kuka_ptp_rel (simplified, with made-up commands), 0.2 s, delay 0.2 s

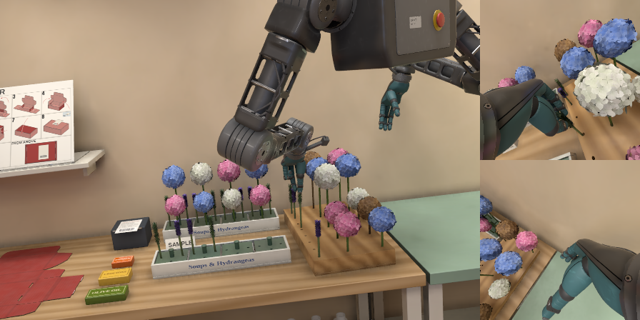R joints -37 20 39 136 49 -96 31, 250 -395 340, -25 49 -83, 77 -43 -48, 96, tips 15 -12 123, 21 106 124, 4 106 125, -13 107 122. L joints 19 27 -71 107 1 -59 44, 358 -22 185, 0 0 -100, -84 55 0, 8, tips 15 -30 124, 25 -53 126, 6 -54 125, -10 -41 63. Torso joints 763. Base. Camera -635 1067 617, 74 -64 -21, -67 -74 -11

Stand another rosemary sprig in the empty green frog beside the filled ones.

R: PTP_REL {A1 0.01, A2 0.03, A3 0.05, A4 -0.02, A5 0.03, A6 -0.03, A7 -0.02}
L: PTP_REL {A1 0.32, A2 1.65, A3 0.79, A4 1.67, A5 1.45, A6 -0.24, A7 -0.64}
L: GRIP(0.0)
